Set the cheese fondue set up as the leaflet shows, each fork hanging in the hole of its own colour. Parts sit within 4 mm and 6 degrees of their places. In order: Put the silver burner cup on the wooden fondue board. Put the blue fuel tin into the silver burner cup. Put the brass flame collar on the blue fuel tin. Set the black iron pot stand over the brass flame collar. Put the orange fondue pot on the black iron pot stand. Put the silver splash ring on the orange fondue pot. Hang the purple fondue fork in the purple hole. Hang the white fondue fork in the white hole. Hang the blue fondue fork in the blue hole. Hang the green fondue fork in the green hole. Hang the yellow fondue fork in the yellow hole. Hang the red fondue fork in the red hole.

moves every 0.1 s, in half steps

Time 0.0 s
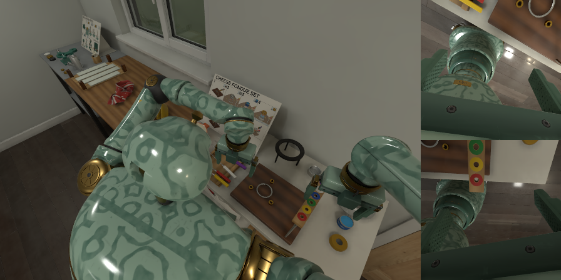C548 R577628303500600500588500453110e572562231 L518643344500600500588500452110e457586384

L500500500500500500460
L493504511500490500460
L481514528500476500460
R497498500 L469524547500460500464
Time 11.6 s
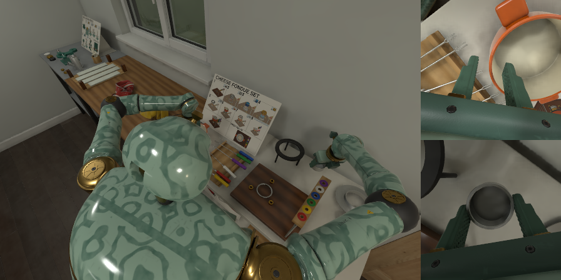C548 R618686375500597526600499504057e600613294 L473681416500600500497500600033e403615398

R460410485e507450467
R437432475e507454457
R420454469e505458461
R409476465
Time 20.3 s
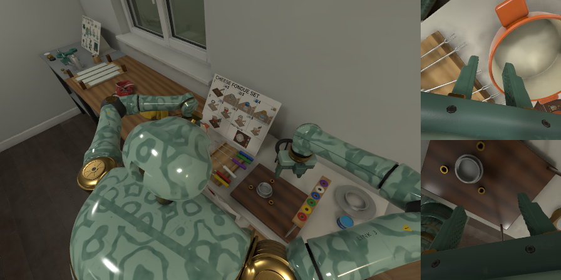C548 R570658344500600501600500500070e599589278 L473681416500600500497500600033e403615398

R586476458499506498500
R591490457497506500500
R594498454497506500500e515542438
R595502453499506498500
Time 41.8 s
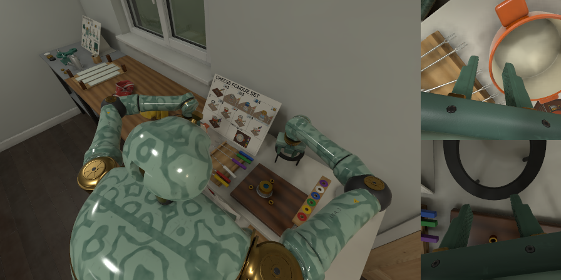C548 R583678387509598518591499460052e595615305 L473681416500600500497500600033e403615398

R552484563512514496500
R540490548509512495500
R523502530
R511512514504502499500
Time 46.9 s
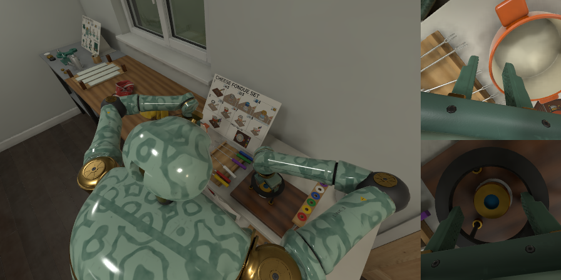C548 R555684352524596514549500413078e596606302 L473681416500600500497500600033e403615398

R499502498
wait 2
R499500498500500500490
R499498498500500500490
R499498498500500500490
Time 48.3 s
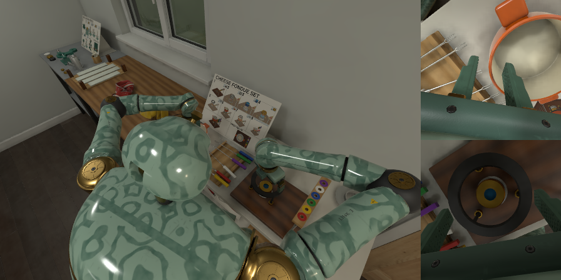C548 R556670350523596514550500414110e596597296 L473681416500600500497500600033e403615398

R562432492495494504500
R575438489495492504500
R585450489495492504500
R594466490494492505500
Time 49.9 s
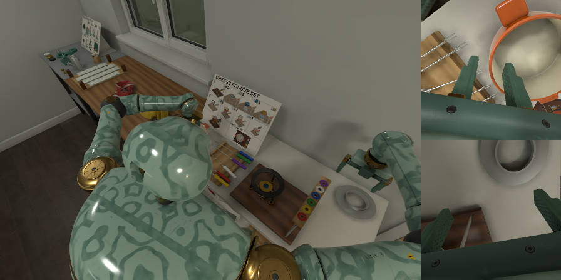C548 R633667342505600503571499429110e605610271 L473681416500600500497500600033e403615398

R562582495497494502500
R559586494497492502500
R556582494498492501500
R548570496498494501500
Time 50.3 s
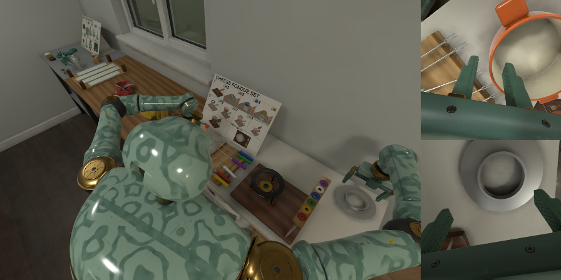C548 R646685340501600501575500433110e605619280 L473681416500600500497500600033e403615398

R534554498
R518538501
R508528501
R503516500499500498500
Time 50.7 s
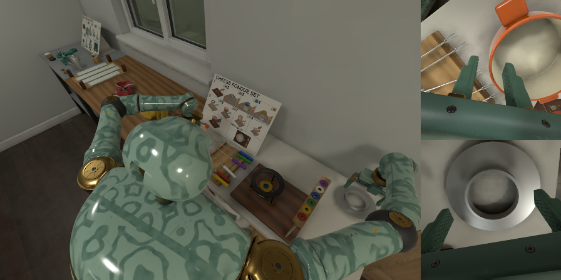C548 R650694340500600500575500434110e603624287 L473681416500600500497500600033e403615398

hold
hold
hold
L498514501
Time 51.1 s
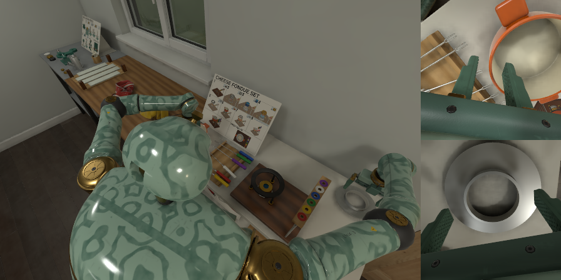C548 R651695340500600500576500434110e602625287 L473681416500600500497500600033e403615398

L497534502
L497556502
L498568501
L499556498
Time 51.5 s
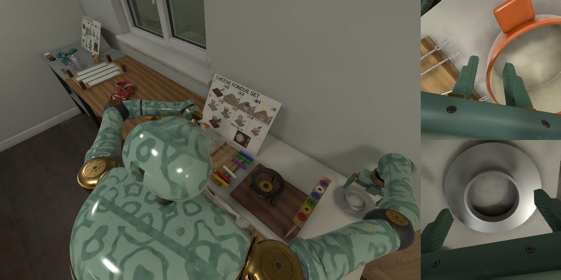C548 R650695340500600500576500434110e602625287 L473692416500600499497501600033e404620398

L499536498
L499520498
L500512500
hold
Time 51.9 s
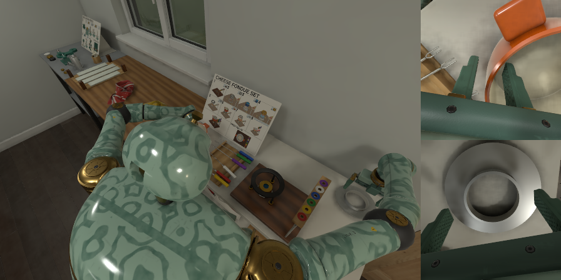C548 R651695340500600500576500434110e602625287 L473698416500600500497500600033e405623398

hold
L499498498500500500466
hold
hold
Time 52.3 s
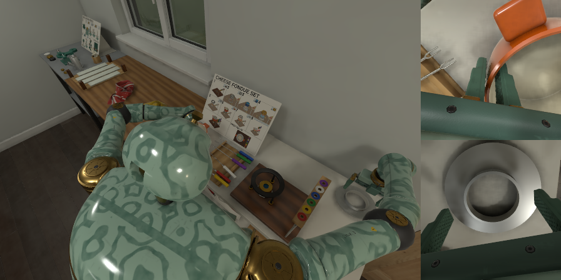C548 R651695340500600500576500434110e602625287 L473698416500600500497500600007e405623398

hold
hold
hold
L505476493499506498500
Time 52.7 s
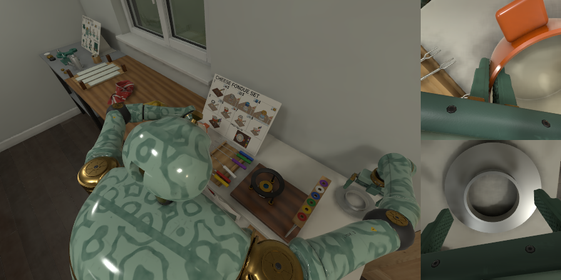C548 R650695340500600500576500434110e602625287 L473698416500600501497499600007e405623398

L512450486499512498500
L527424476502522499500
L536408464504532499500
L541406458504538499500
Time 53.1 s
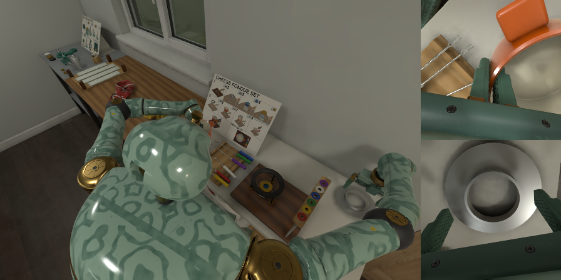C548 R651695340500600500576500434110e602625287 L478685411500600498513502599007e407617398

L541414458504538499500
L544426455504538499500
L547438453503538498500
L551452448503536498500
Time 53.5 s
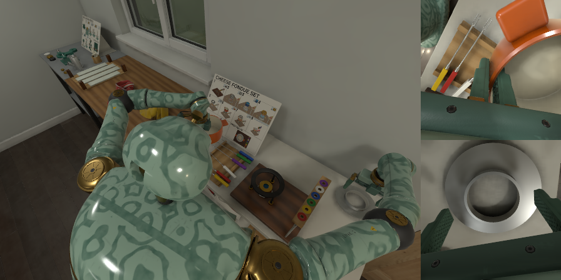C548 R651695340500600500576500434110e602625287 L487670402500600498541502591007e415608399

L552464447503536498500
L556478441503536498500
L558488442503536498500
L559492439503538498500
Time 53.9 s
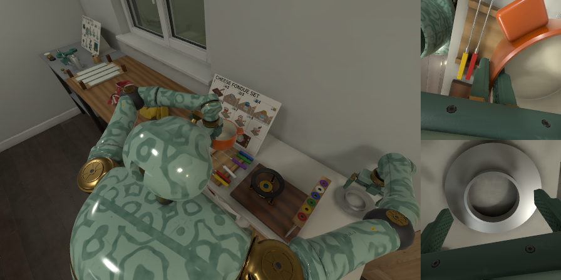C548 R651695340500600500576499434110e602625287 L499666390499600499564502577007e427604398

L559492439503538495500
L560492438503536495500
L560494438502536496500
L560494438502536496500
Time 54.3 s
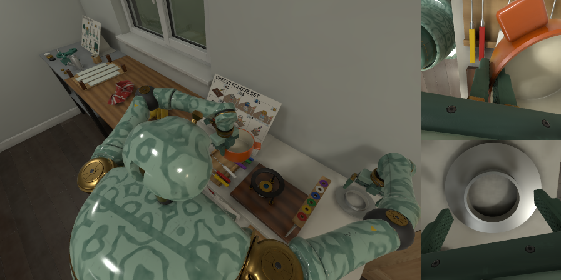C548 R651695340500600500576500434110e602625287 L512665376499600499583501556007e442603395

L559494439503536495500
L559492439503536495500
L559492439502536496500
L560494438501536494500
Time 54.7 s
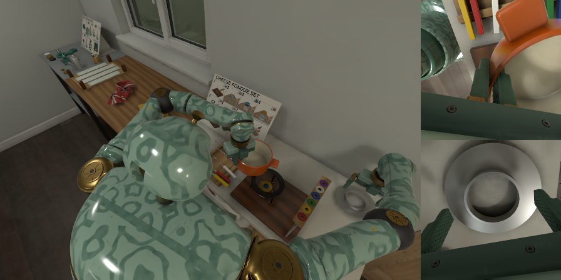C548 R651695340500600500576500434110e602625287 L525665363499600499595501531007e458602389

L560494440501536494500
L550494451501530494500
L537494463501522494500
L521502478501514494500
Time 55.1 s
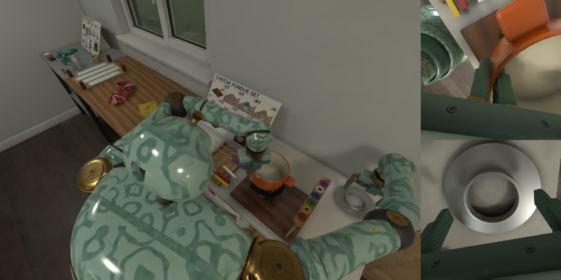C548 R651695340500600500576500434110e602625287 L536665352500600499600500508007e469602381

L511508489502506496500
L505506496500502497500
L502498499501500494500
hold
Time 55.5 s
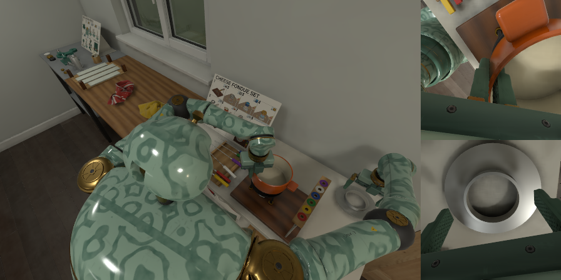C548 R651695340500600500576500434110e602625287 L538667351500600500600500505007e471603380

L499494498501500494500
hold
hold
L500498500501502494500
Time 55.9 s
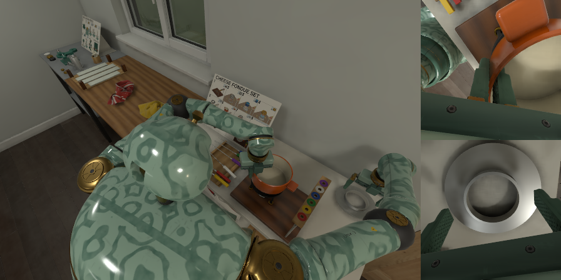C548 R651695340500600500576500434110e602625287 L537667351501600500600499505007e471603380

L500502500503502495500
L499504498
L500504497
L500504500
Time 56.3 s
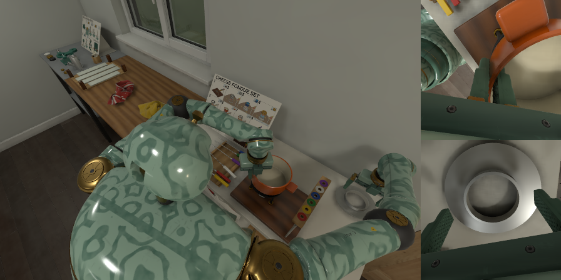C548 R651695340500600500576500434110e602625287 L537669351501600501600498504007e471604380

L500504500
L500506500
L500506497
L499506498
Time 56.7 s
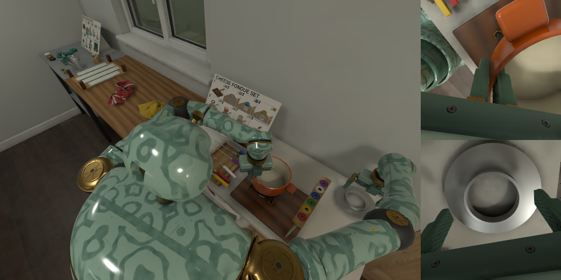C548 R651695340500600500576500434110e602625287 L537672351502600501600498504007e471605380

L499504498
L500504500
L502504499
hold
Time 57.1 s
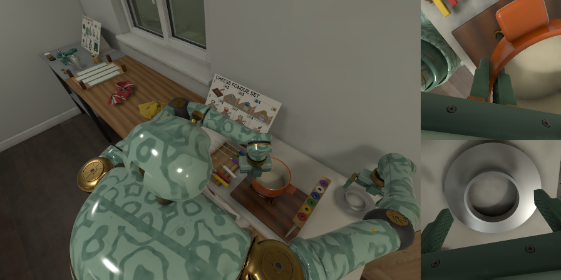C548 R650695340500600500576500434110e602625287 L537673351502600501600498504007e471606380

hold
hold
L499500498500500500515
L499496498
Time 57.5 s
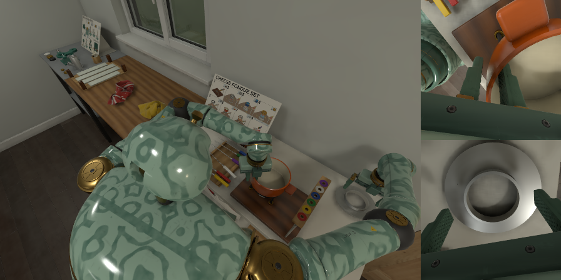C548 R651695340500600500576500434110e602625287 L537673351501600501600499504022e471606380

L499494498
L499492498
L499478498
L499460498
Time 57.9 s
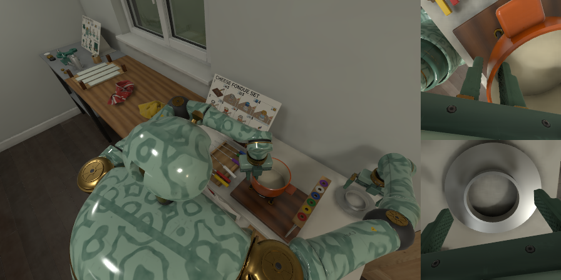C548 R651695340500600500576500434110e602625287 L537670350502600501600498504022e471605380

L497432500
L497414500e489456496
L499440498
L499478498
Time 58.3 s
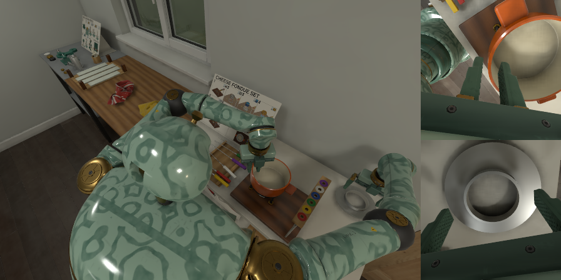C548 R650695340500600500576500434110e602625287 L537656350502600501600498504022e470597379

hold
hold
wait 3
L497500500
hold
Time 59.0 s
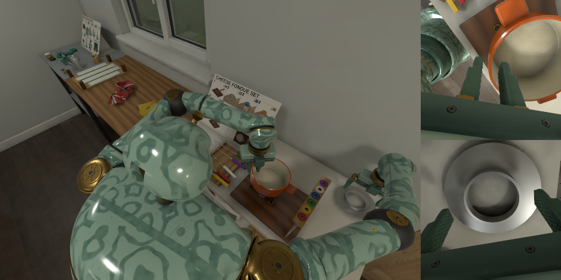C548 R651695340500600500576500434110e602625287 L537657350502600501600498504022e470597379

hold
hold
R498516494 L479500512500500500540
R494534489 L454502526500498500540
R494536492e499510496 L432502540500496500540
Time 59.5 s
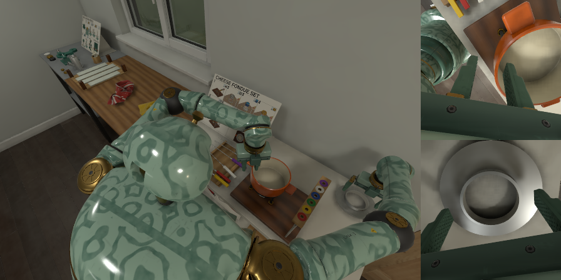C548 R650699339500600500576500434110e602626286 L532657353502600501600498505051e465597383

R498530497 L419502549498496501540
R500520500 L411502552498494501540
R499512498 L411502552500494503520
R500504497 L411502552501496502500
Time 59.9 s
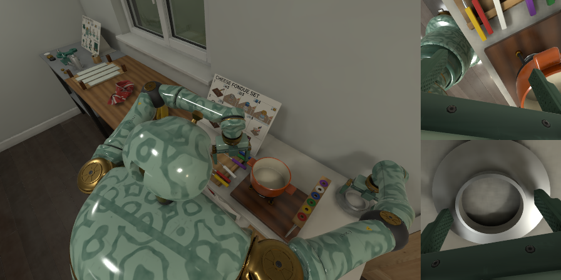C548 R650704338500600500576500435110e602628288 L515658364502600501600498508110e447596392

R500500497502500499460 L411502549501496502500
R500498500502500499460 L413502551500494503500
R500498500500500500460 L411502552500494503500
R498498501500500500490 L411504552498496501500
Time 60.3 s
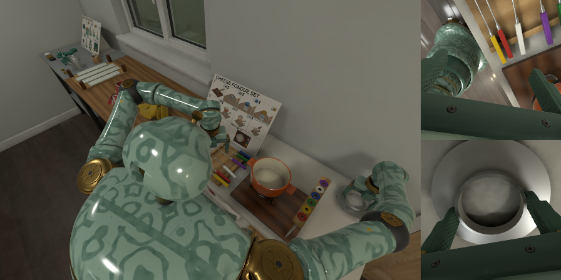C548 R650704338500600500576500434088e602628287 L496658375501600501599498512110e426597397

R497498500500500500490 L411504552498496501500
R499498498500500500490 L411502552500494503500
L413502551
L413502551500496503500
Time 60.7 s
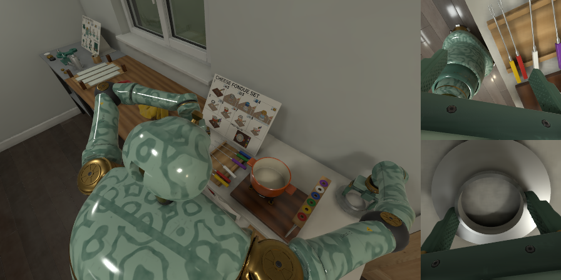C548 R650704338500600500576500435088e602628287 L477659386501600500599499515110e404598395

L412502553501494502500
L412502553501494502500
L416502548500494503500
L428502541
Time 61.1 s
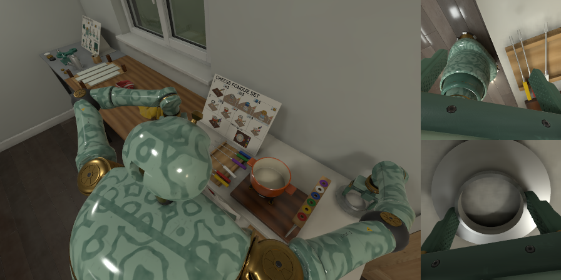C548 R650704338500600500576500435088e602628287 L458660396501600500598499519110e385601389

L445502533
L462500522501498502500
L474500515
L486500508500498500500
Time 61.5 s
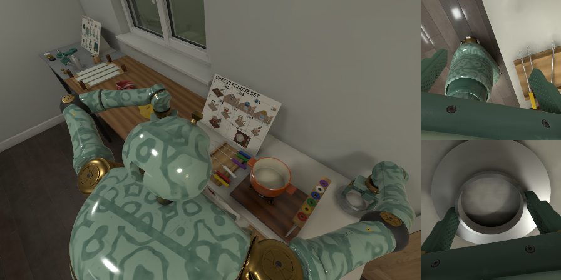C548 R650704338500600500576500434088e602628287 L449660402500600500598500520110e378603385

hold
hold
hold
R494472499
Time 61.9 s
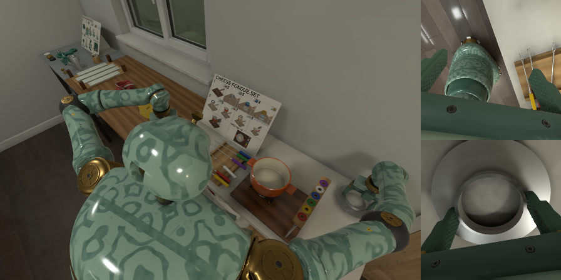C548 R650703338500600500576500434088e602628287 L449660402500600500598500521110e378603385

R490442500
R480414500
R470398503
R467390503e508446468
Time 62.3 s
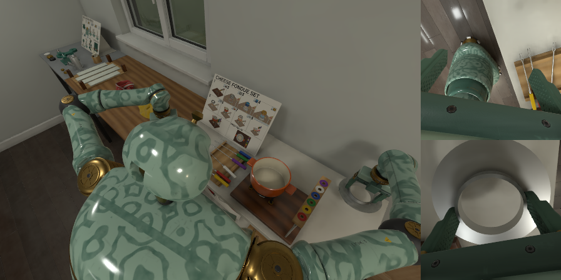C548 R645685339501600500576499435088e605620280 L449660402500600500598500521110e378603385

R465390504e503446475
R464392503
R461394502
R450402504
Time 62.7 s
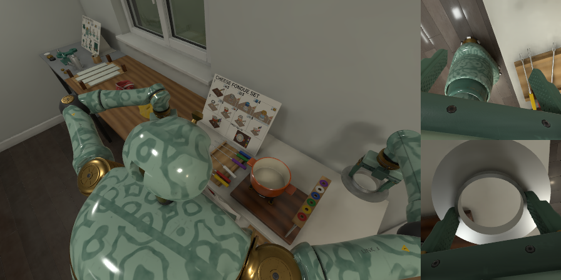C548 R638662340501600501575499434088e605610274 L449660402500600500598500521110e378603385

R433412509
R416434513
R401456514
R391478514
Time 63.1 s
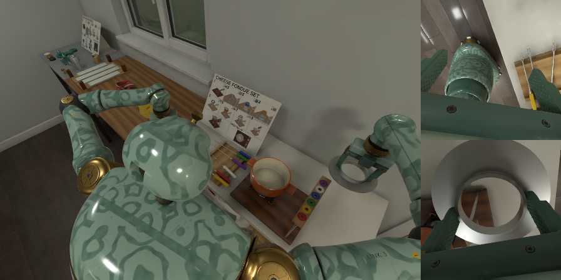C548 R619650343502600501575499434088e605603271 L449660402500600500598500521110e378603385

R387492515
R387498515
R387498515e493478521
R387498515e491474525
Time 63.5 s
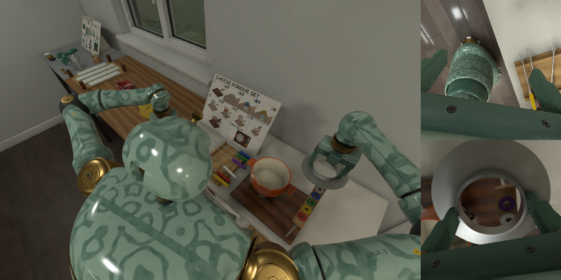C548 R596650346502600501575499434088e604600272 L449660402500600500598500521110e378603385

R386498516500500503500
R388500516
R388500516
R387502515
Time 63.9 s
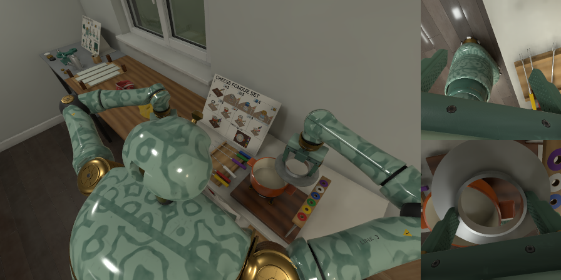C548 R572650349501600500575499434088e601595281 L449660402500600500598500521110e378603385

R391504514
R415514511
R441524508
R465528504
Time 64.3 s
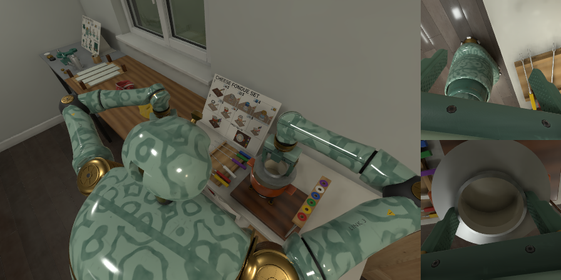C548 R556654352501600500575499434088e597592291 L449660402500600500598500521110e378603385

R483524501
R494512499
hold
hold
R499500498
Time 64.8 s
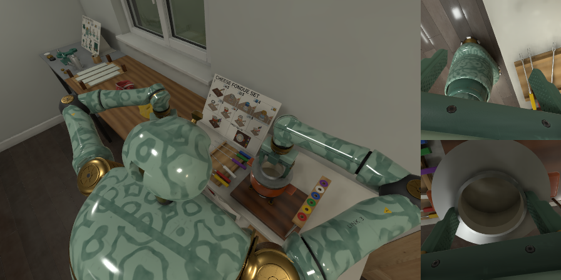C548 R555657352501600501575500434088e597594293 L449660402500600500598500521110e378603385

R499504498
R500506497502500499500
R500506497
R500508497
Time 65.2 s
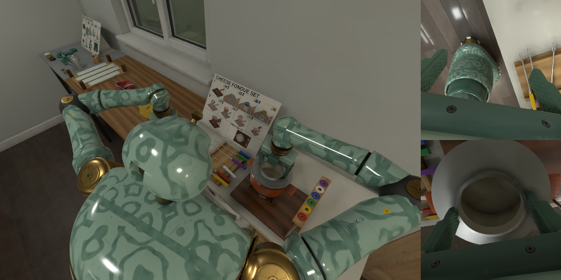C548 R555658351501600501575500434088e597594292 L449660402500600500598500521110e378603385

R500508500
R500508500
R499508498
R499508498
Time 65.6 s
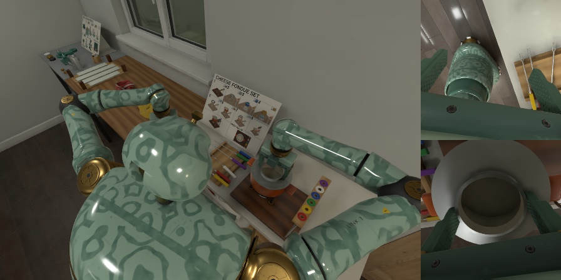C548 R555661351501600501575500434088e597596293 L449660402500600500598500521110e378603385

R500508500
R500506500
R499506498501500502500
hold
hold
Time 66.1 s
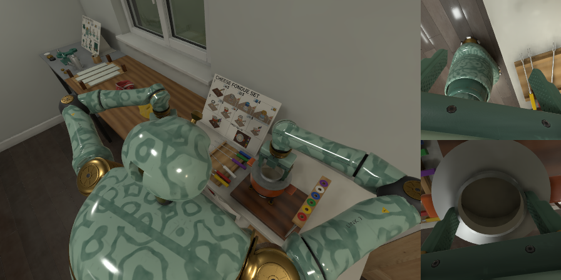C548 R555661351501600501575500434088e598596293 L449660402500600500598500521110e378603385

R499506498501500502513
R499504498
hold
R500496500
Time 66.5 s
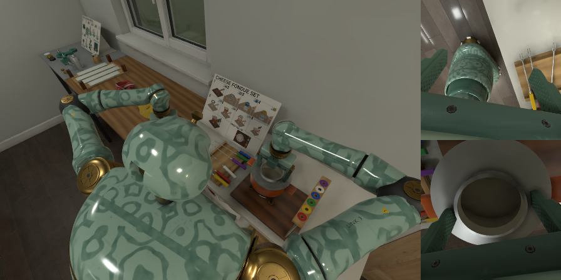C548 R555662351501600501575500434101e598596293 L449660402500600500598500521110e378603385

R500490500
R499480498
R499464498
R500452497500500500460
